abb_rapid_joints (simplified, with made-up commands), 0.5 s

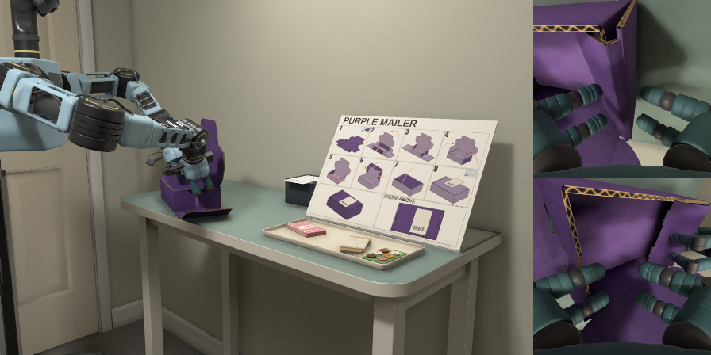R joints 67 50 -83 103 99 -46 -62, 485 -54 864, 13 68 -72, -28 72 63, 30, tips 18 -23 109, 19 23 109, -19 23 109, -19 -23 109. L joints 101 44 -121 119 63 -48 0, 469 101 839, 36 -23 -90, -3 97 -26, 35, tips 18 24 109, 19 -27 111, -19 -24 109, -19 24 109. Torso joints 652. Base. Camera 345 -1423 1126, 24 95 -17, 97 -25 0
T_ROB_R: MoveAbsJ [67.1,50.0,-82.5,103.1,98.7,-45.6,-62.0], v10, fine, tool0;
T_ROB_R: g_MoveTo 30.3;
T_ROB_R: Set_thumb [18.5,-23.4,108.7];
T_ROB_R: Set_index [18.6,23.1,109.3];
T_ROB_R: Set_middle [-18.6,22.9,108.8];
T_ROB_R: Set_ring [-18.6,-22.5,109.0];
T_ROB_L: MoveAbsJ [100.6,44.0,-120.9,118.7,62.9,-48.2,0.4], v10, fine, tool0;
T_ROB_L: g_MoveTo 34.9;
T_ROB_L: Set_thumb [18.4,24.5,109.0];
T_ROB_L: Set_index [18.6,-26.6,110.8];
T_ROB_L: Set_middle [-18.6,-24.1,109.0];
T_ROB_L: Set_ring [-18.6,24.1,108.6];
Set_torso [651.8];
Set_base [0.0,0.0,0.0];

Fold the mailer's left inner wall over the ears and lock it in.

T_ROB_R: MoveAbsJ [66.1,49.7,-82.3,102.0,100.0,-45.2,-63.6], v10, fine, tool0;
T_ROB_R: g_MoveTo 31.7;
T_ROB_R: Set_thumb [18.5,-24.5,110.1];
T_ROB_R: Set_index [18.6,22.9,109.5];
T_ROB_R: Set_middle [-18.6,22.6,109.4];
T_ROB_R: Set_ring [-18.6,-29.9,112.5];
T_ROB_L: MoveAbsJ [95.6,47.5,-121.9,123.2,38.6,-46.6,12.0], v40, fine, tool0;
T_ROB_L: g_MoveTo 25.6;
T_ROB_L: Set_thumb [18.4,20.5,108.0];
T_ROB_L: Set_index [18.6,-21.4,108.6];
T_ROB_L: Set_middle [-18.6,-19.1,107.0];
T_ROB_L: Set_ring [-18.6,19.1,106.6];
Set_base [0.0,-0.1,0.0];
